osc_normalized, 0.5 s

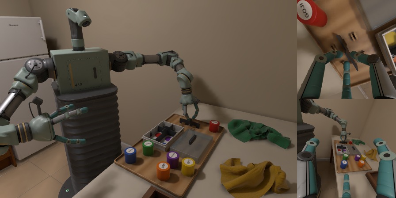R 472 -123 1066, -14 99 -7, 96 11 -27, 142, tips 0 -82 147, 71 41 147, -71 41 147. L 378 510 862, 19 8 -98, 40 -92 0, 24, tips 0 20 146, 17 -10 146, -18 -10 146. Base. Camera 1115 -216 1384, -80 48 -37, 52 86 -1

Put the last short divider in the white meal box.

[0.000, 0.000, 0.000, 0.000, 0.000, 0.000, -1.00, 0.000, 0.000, 0.000, 0.000, 0.000, 0.000, 0.000, 0.000, 0.000, 0.002, 0.003, -0.007, 0.000, 0.000, 0.000, 0.76, 0.000, -0.032, 0.003, -0.021, 0.011, 0.000, 0.021, 0.010, 0.000, 0.000, 0.000, 0.000]
